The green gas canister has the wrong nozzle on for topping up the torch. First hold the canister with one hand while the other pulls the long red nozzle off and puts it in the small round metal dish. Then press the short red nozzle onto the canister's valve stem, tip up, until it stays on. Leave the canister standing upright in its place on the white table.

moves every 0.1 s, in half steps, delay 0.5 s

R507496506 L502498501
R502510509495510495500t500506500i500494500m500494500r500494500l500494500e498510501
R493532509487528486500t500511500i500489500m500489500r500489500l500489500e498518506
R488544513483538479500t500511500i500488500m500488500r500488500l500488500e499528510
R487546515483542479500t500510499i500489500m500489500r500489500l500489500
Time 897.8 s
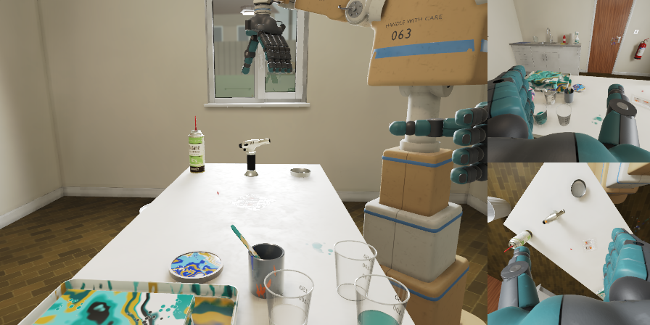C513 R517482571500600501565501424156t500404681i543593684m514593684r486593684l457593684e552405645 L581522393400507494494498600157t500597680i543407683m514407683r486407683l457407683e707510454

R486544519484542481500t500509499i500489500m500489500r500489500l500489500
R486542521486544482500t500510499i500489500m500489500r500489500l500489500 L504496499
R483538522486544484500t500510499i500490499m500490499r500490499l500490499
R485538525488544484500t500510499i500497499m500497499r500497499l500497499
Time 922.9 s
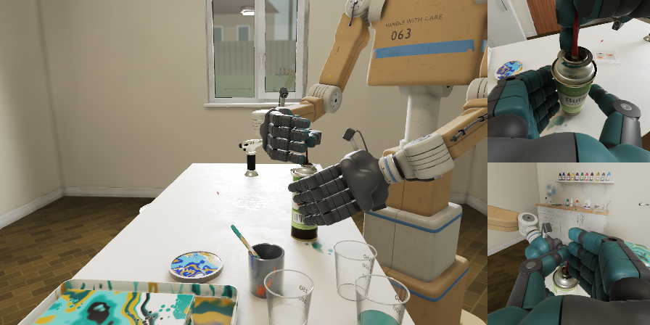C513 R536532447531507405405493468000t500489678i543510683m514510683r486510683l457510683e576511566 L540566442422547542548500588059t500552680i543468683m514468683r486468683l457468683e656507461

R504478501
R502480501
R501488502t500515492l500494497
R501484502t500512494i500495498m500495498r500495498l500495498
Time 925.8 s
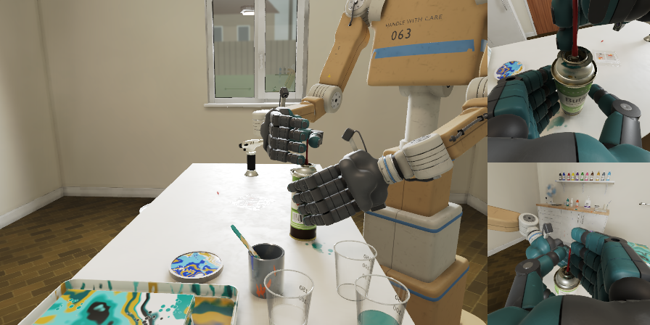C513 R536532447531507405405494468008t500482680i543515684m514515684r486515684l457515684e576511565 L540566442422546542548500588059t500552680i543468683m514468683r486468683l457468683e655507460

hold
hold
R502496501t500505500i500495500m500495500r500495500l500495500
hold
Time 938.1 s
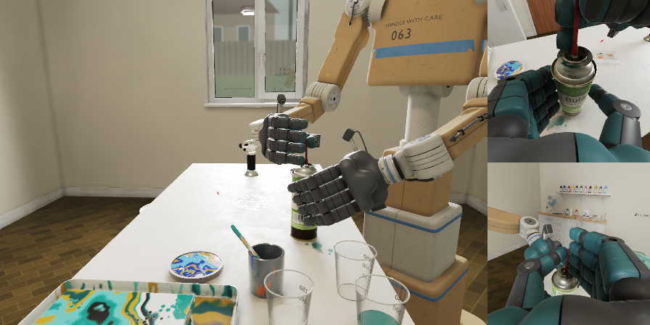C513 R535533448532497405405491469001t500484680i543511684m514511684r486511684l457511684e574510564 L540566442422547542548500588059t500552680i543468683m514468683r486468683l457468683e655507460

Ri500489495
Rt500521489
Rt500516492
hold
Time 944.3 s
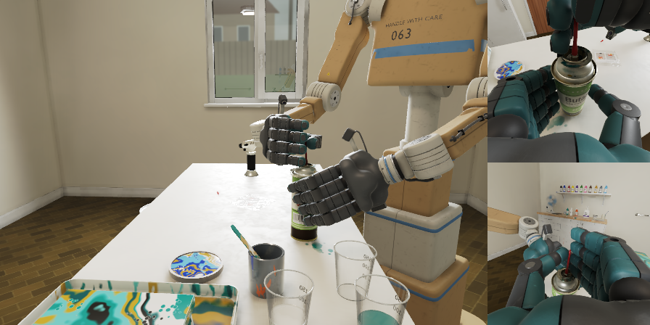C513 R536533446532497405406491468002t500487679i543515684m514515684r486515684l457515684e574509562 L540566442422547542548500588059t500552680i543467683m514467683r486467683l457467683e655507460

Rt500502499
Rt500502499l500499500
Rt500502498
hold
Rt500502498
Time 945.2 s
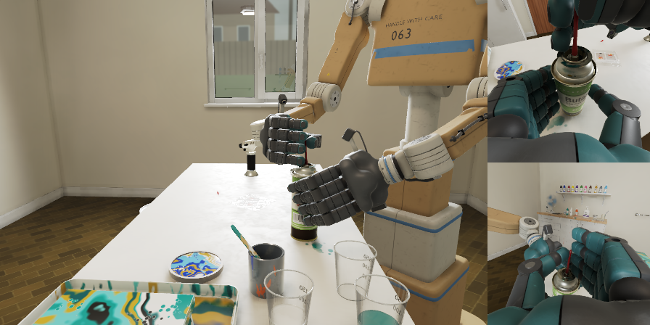C513 R536533447532497405406491468003t500488678i543516684m514516684r486516684l457516684e574510563 L540566442422547542548500588059t500552680i543467683m514467683r486467683l457467683e655507460

hold
Rt500499501
Rt500497502
R501494504t500495502
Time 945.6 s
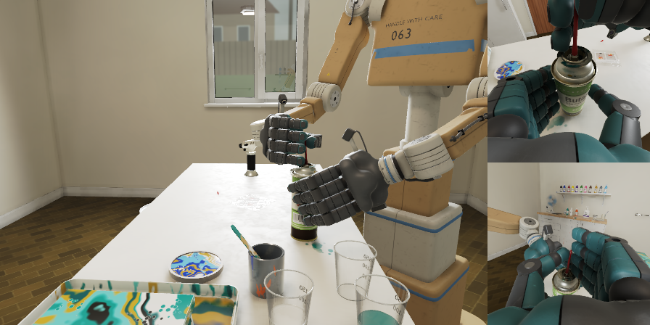C513 R536533447532497405406491468003t500488677i543517684m514517684r486517684l457517684e574510563 L540566442422547542548500588059t500552680i543467683m514467683r486467683l457468683e655507460

Rt500495502
R501496504t500495502
hold
Rt500497501
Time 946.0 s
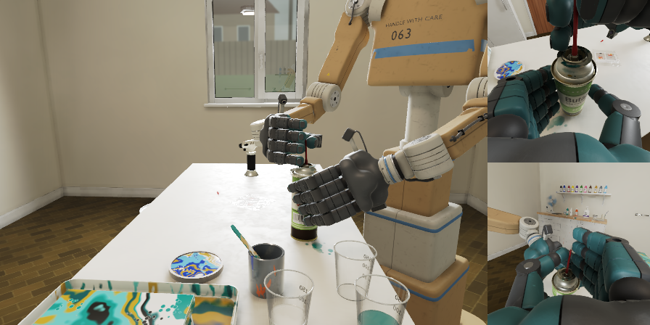C513 R536533447532497405405491468006t500486677i543518684m514518684r486518684l457518684e574510563 L540566442422547542548500588059t500552680i543467683m514467683r486467683l457468683e655507460

hold
hold
R503496503
hold
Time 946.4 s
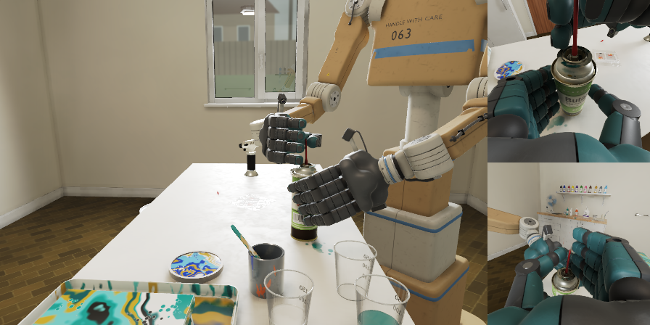C513 R535532447532497405406491468010t500482679i543518684m514518684r486518684l457518684e574510563 L540566442422547542548500588059t500552680i543467683m514467683r486467683l457468683e655507460

R501496504
R501496502
hold
hold
Rt500504500i500494499m500494499r500494499l500494499
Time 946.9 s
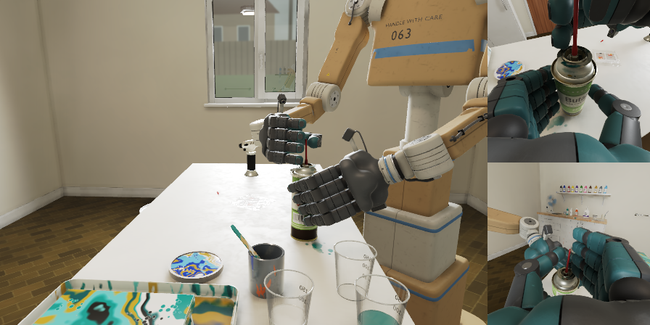C513 R535532448532497405406491468012t500480680i543518684m514518684r486518684l457518684e574510564 L540566441422547542548500588059t500552680i543467683m514467683r486467683l457468683e655507460

hold
Ri500494500m500494500r500494500l500494500
Rt500504500i500495500m500495500r500495500l500495500
Rt500504500i500496500m500496500r500496500l500496500
Rt500504500i500495500m500495500r500495500l500495500
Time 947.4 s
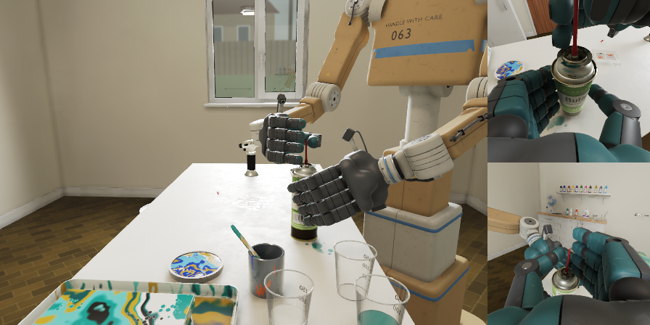C513 R535532448532497405406491468012t500480680i543518684m514518684r486518684l457518684e574510564 L540566441422547542548500588059t500552680i543467683m514467683r486467683l457468683e655507460

Rt500504500m500499500r500500499
Rt500508496i500497498m500497498r500497498l500497498
Rt500517491i500493496m500493496r500493496l500493496
Rt500524487i500490495m500490495r500490495l500490495
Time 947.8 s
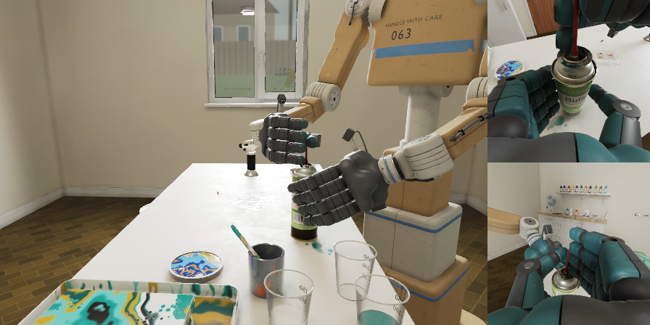C513 R535532448532497405405491468002t500484680i543511684m514511684r486511684l457511684e574510564 L540566442422547542548500588059t500552680i543467683m514467683r486467683l457468683e655507460

hold
Ri500490496m500490496r500490496l500490496
Rt500516492r500490496
Rt500512494i500493497m500493497r500493497l500493497
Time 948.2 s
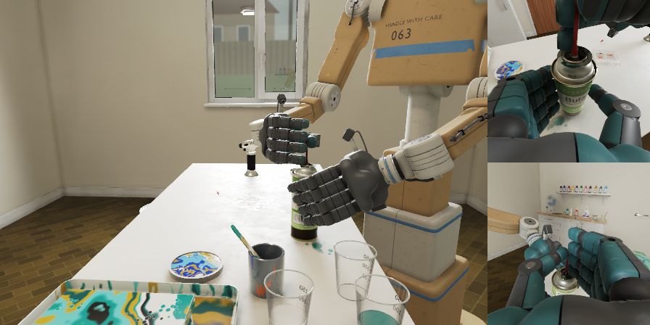C513 R535532448532497405406491468000t500486680i543509683m514509683r486509683l457509683e574510564 L540566442422547542548500588059t500552680i543467683m514467683r486467683l457468683e655507460

Rt500509496i500495498m500495498r500495498l500495498
Rt500507497i500496499m500496499r500496499l500496499
Rt500499500i500502500m500502500r500502500l500502500
Rt500490503i500508501m500508501r500508501l500508501
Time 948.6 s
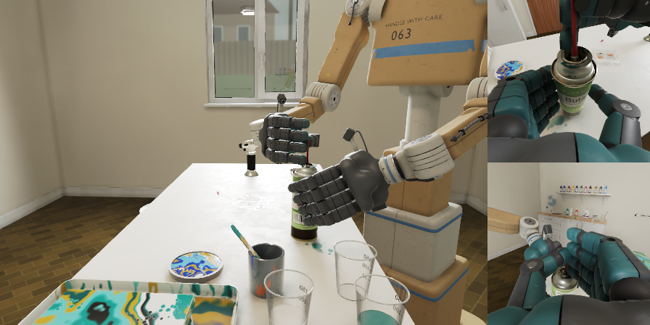C513 R535532448532497405406491469000t500493676i543507682m514507682r486507682l457507682e574510564 L540566441422547542548500588059t500552680i543467683m514467683r486467683l457468683e656507460

Rt500487504i500510501m500510501r500510501l500510501
Rl500510501
Rt500490502
Rt500495501l500502500
hold
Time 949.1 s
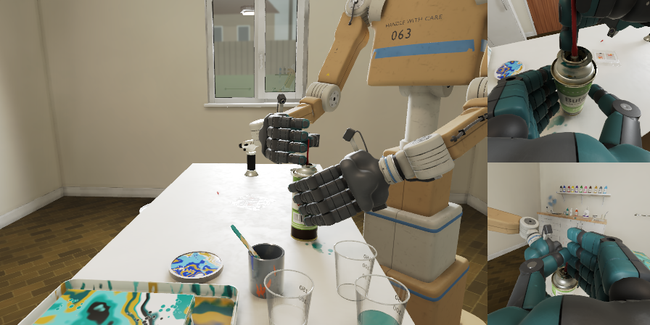C513 R535532448532497405406491468000t500492677i543508683m514508683r486508683l457508683e574510564 L540566441422547542548500588059t500552680i543467683m514467683r486467683l457468683e655507460

hold
hold
hold
hold
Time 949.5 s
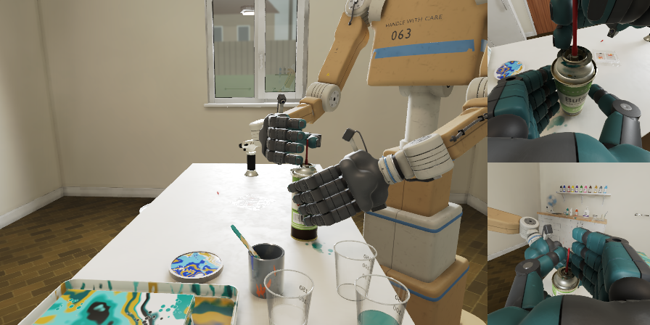C513 R535533448532497405406491468011t500481680i543518684m514518684r486518684l457518684e574510564 L540566441422547542548500588059t500552680i543467683m514467683r486467683l457468683e655507460

hold
R505496497
R505496495
R506496493
hold
R502496499
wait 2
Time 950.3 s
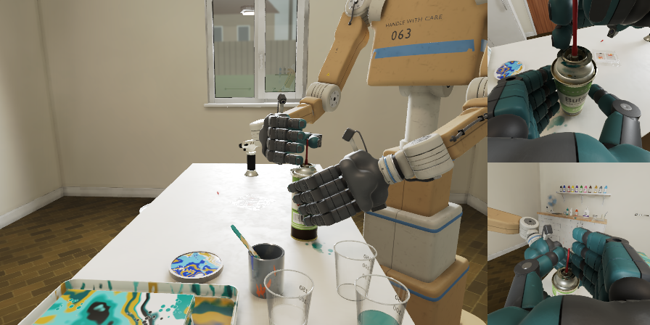C513 R535532447532497405406491468012t500480680i543518684m514518684r486518684l457518684e574510564 L540566442422547542548500588059t500552680i543467683m514467683r486467683l457468683e655507460

hold
Rt500505500i500494500m500494500r500494500l500494500
hold
hold
Rt500505500i500494500m500494500r500494500l500494500
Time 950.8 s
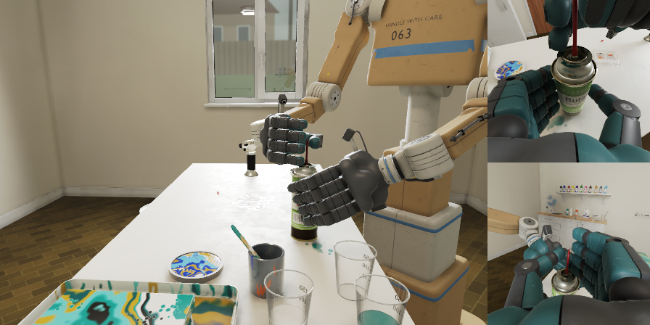C513 R536533446532497405406491468012t500480680i543518684m514518684r486518684l457518684e574509563 L540566442422547542548500588059t500552680i543467683m514467683r486467683l457468683e655507460

Rt500505500i500495500m500495500r500495500l500495500
Rt500505500
Rt500505498i500498499m500498499r500498499l500498499
Rt500514493i500495497m500495497r500495497l500495497
Rt500522488i500491495m500491495r500491495l500491495
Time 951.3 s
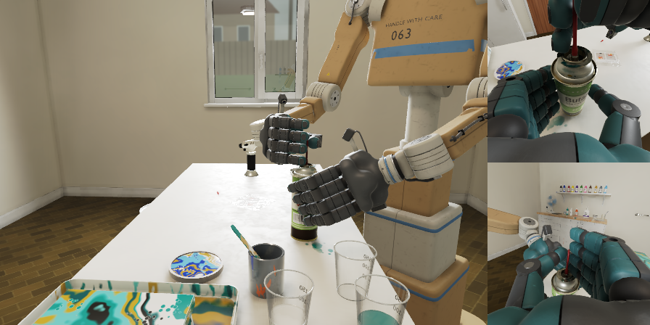C513 R536533446532497405406491468003t500483680i543512684m514512684r486512684l457512684e574509563 L540566442422547542548500588059t500552680i543467683m514467683r486467683l457468683e655507460

Rt500524487i500490495m500490495r500490495l500490495
Rt500523488i500489495m500489495r500489495l500489495
hold
Rm500489495r500489495
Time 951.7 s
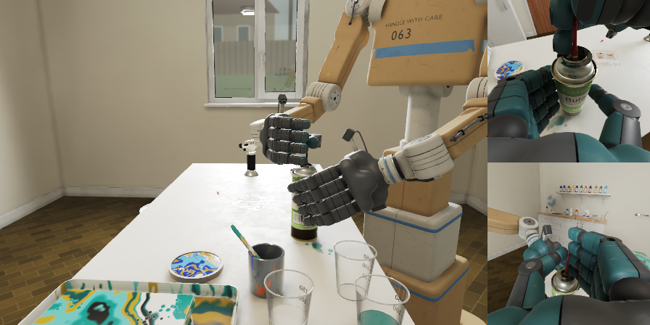C513 R536533446532497405406491468000t500485681i543510684m514510684r486510684l457510684e574509563 L540566442422547542548500588059t500552680i543467683m514467683r486467683l457468683e655507460

Rt500520490
hold
R503498503499500502500
R505498504500500508500
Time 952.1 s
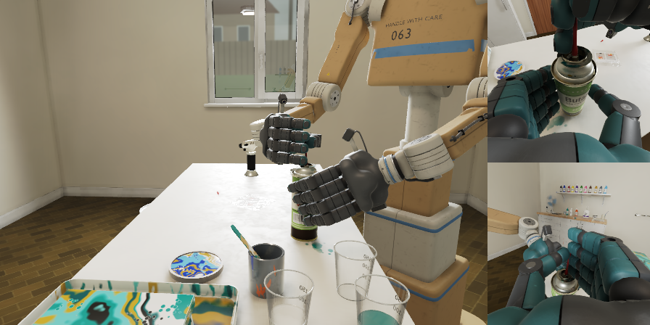C513 R536532446532497405406491468000t500489678i543509683m514509683r486509683l457509683e574509563 L540566442422547542548500588059t500552680i543467683m514467683r486467683l457468683e655507460

R505496504502500509500
R505496504
hold
R503494503
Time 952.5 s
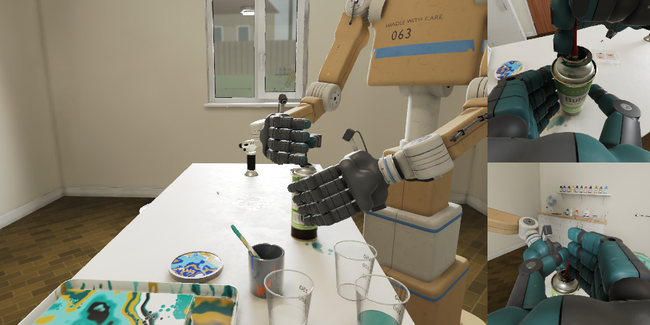C513 R536532446532497405406491468000t500490678i543509683m514509683r486509683l457509683e574509562 L540566442422547542548500588059t500552680i543467683m514467683r486467683l457468683e655507460

hold
Rt500518492m500488495r500488495
hold
hold
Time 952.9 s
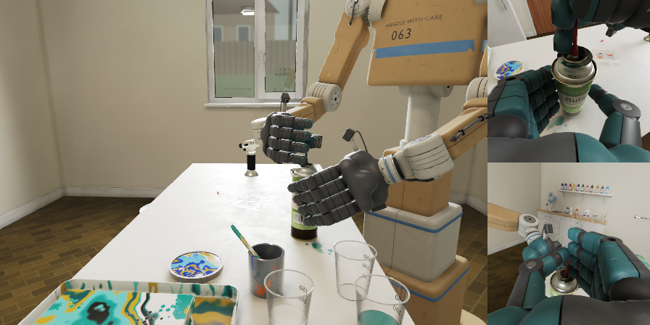C513 R536532446532498405406486468000t500490678i543509683m514509683r486509683l457509683e575510563 L540566442422547542548500588059t500552680i543468683m514467683r486468683l457468683e655507460

Rt500509496i500495498m500494498r500494498l500495498
Rt500499500i500501500m500501500r500501500l500501500
Rt500498500i500502500m500502500r500503500l500502500
Rt500498500i500503500m500503500r500503500l500503500
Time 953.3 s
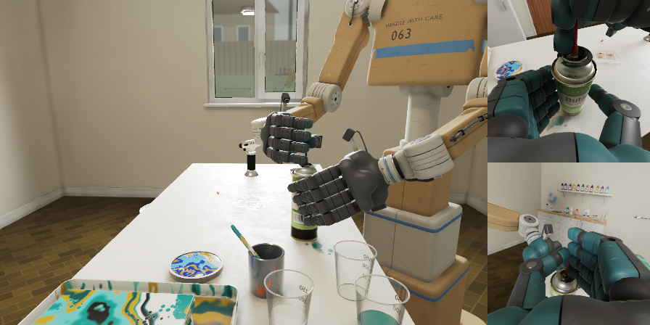C513 R536532446532498405406486468000t500491678i543508683m514508683r486508683l457508683e575510563 L540566442422547542548500588059t500552680i543468683m514467683r486468683l457468683e655507460

Rt500498500i500503500m500503500r500503500l500503500
Rt500497500i500503500m500503500r500503500l500503500
Rt500491501i500507500m500507500r500508500l500507500
Rt500489501r500509500
